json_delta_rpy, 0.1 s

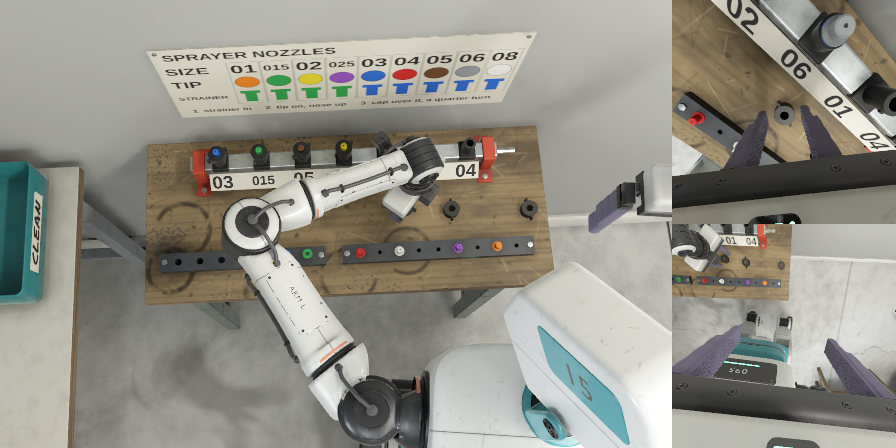R 300 -100 494, 0 0 -100, 0 -100 0, 128. L 443 179 29, 0 1 -100, 83 -55 0, 50. Base. Camera 46 279 1399, 25 2 -97, 6 -100 -1

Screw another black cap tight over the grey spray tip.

{"left": {"position": {"x": -0.4, "y": 0.2, "z": -2.4}}}
